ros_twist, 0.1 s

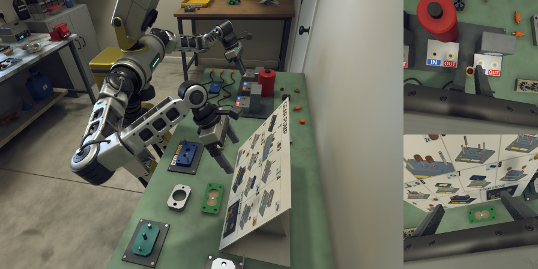R 438 -372 1064, 47 -2 -88, -6 -100 0, 110. L 446 229 1019, 43 -8 -90, -17 -98 0, 17. Base. Camera 467 -871 1558, -17 75 -65, 98 17 -6

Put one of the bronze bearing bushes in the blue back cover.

right_twist: {linear: {x: 0.000, y: 0.000, z: 0.000}, angular: {x: 0.00, y: 0.00, z: 0.00}}
right_gripper: {position: 0.110}
left_twist: {linear: {x: 0.000, y: 0.000, z: 0.000}, angular: {x: 0.00, y: 0.00, z: 0.00}}
left_gripper: {position: 0.009}
cmd_vel: {linear: {x: 0.079, y: 0.001}, angular: {z: -0.44}}
